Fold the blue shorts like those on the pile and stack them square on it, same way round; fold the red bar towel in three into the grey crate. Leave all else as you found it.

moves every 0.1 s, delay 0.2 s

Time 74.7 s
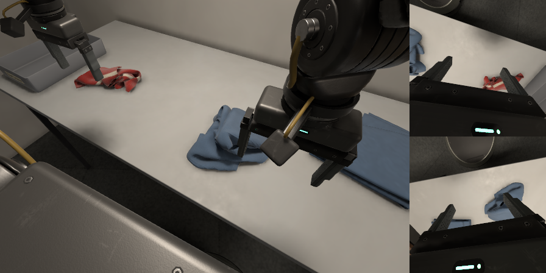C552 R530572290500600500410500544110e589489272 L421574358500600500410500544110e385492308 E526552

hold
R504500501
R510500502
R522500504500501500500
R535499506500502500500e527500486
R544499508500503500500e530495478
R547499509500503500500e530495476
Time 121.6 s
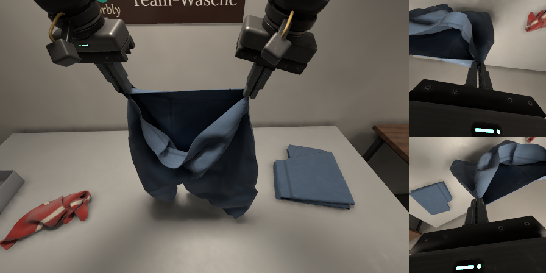C542 R522551337481595524403478512002e591483290 L458552342513596527402508517007e397488288 E500542

hold
hold
hold
hold
hold
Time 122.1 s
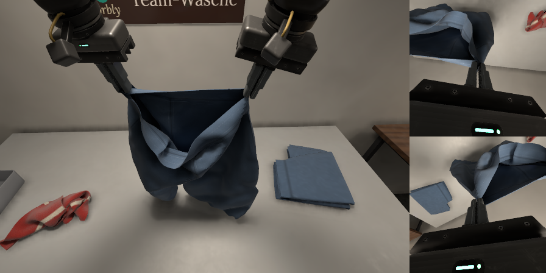C542 R522551337481595524403478512002e591483290 L458552342513596527402508517007e397488288 E500542

hold
hold
hold
hold
hold
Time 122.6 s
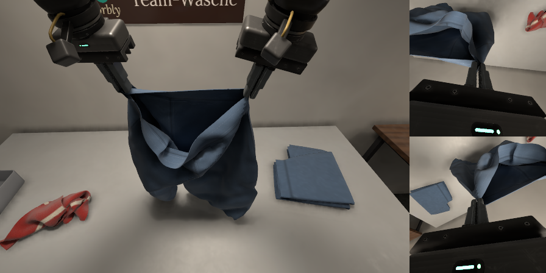C542 R522551337481595524403478512002e591483290 L458552342513596527402508517007e397488288 E500542

hold
hold
hold
hold
hold
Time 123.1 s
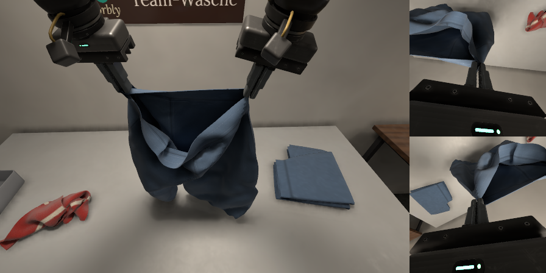C542 R522551337481595524403478512002e591483290 L458552342513596527402508517007e397488288 E500542

hold
hold
hold
hold
hold
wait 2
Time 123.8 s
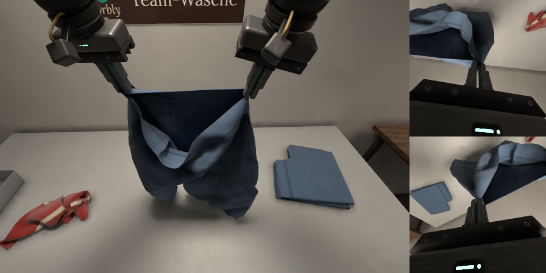C542 R522551337481595524403478512002e591483290 L458552342513596527402508517007e397488288 E500542

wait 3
R503500500 L497501500
R502500500 L498501500
R501501500 L499501500
R500501500 L500500500
hold
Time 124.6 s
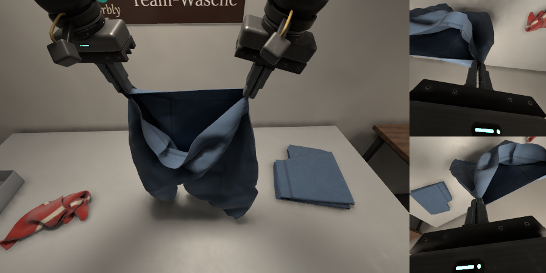C542 R522551337482595524403478512002e591483290 L458552342512596527402508517007e398488288 E500542

hold
hold
hold
hold
hold
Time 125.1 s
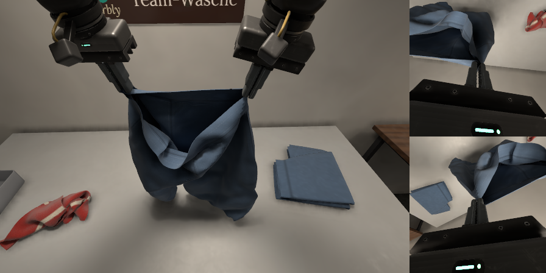C542 R521551337482595524403479512002e590483291 L458552342512596527402508516006e398488288 E500542

hold
hold
hold
hold
hold
hold
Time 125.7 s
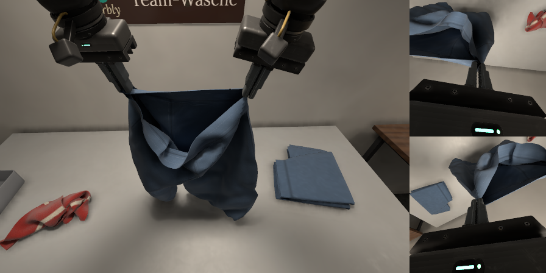C542 R521551337482595524403479512002e590483291 L458552342512596527402508516006e398488288 E500542

hold
hold
R503500495500502499500 L500501495500503502500
R505500490499503499500 L502501488499507503500
R508500482497505499500 L506500477499512504500
R510500475495507499500 L509499469498517505500
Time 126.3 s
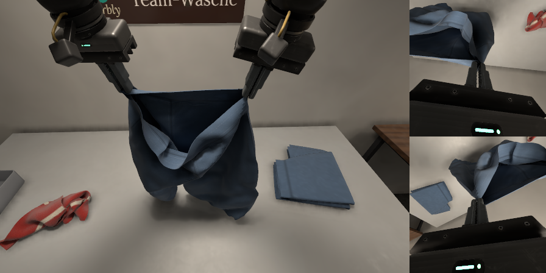C542 R522551336482595524403479513002e591483290 L459552341512596526402507519006e398487288 E500542

R512500472494508499500 L510499465498519506500
R512500473494507500500 L510500466498519505500e503491491
R511501477494507500500 L509500470498518504500
R510501480495507499500 L508501475498516504500
R508501486496506499500 L506501482498512503500
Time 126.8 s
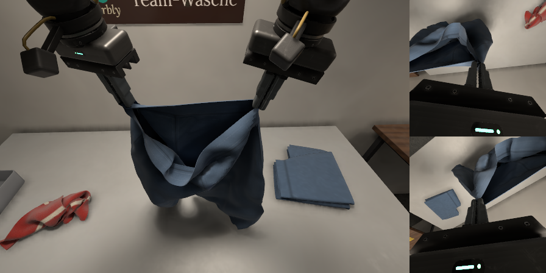C542 R525551326484597518405480523002e595483287 L463552328512597521409502542006e399485285 E500542

R507502491496505499500 L505502488497509503500
R507506496496505499500 L504505495498506502500
R507512499497505499500 L503511499498505501500
R506522502498505499500 L502521502498504501500
R505531504498504499500 L501531504498503501500
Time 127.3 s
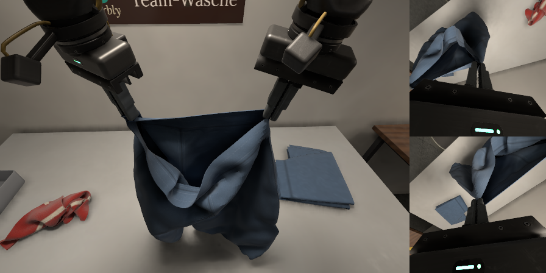C542 R529553319485598512407482532002e599484287 L467553320512598516419500559006e400484285 E500542

R504540506498504499500 L500540506e503516521
R504546507498504499500 L500546507499502501500e503520523
R504550508498504499500 L500550507e504523526
R504552508 L500553507499502501500e505527528
R504553508499503499500 L500553508498502501500e506528528
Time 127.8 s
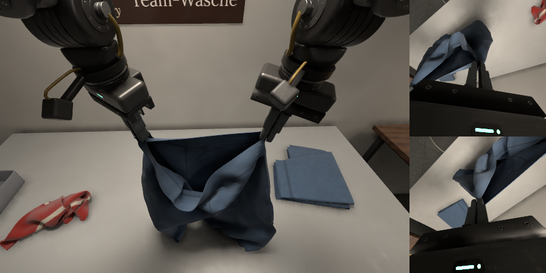C542 R530571322486599509409483537002e600493297 L469571322512598513422502562006e401493296 E500542

R504552508 L499551508e507529526
R504548509499502499500 L499548509e507529524
R504544509 L499544509499501501500e507528521
R504540510499501499500 L500541510
R505539511e496525516 L500540511499500501500
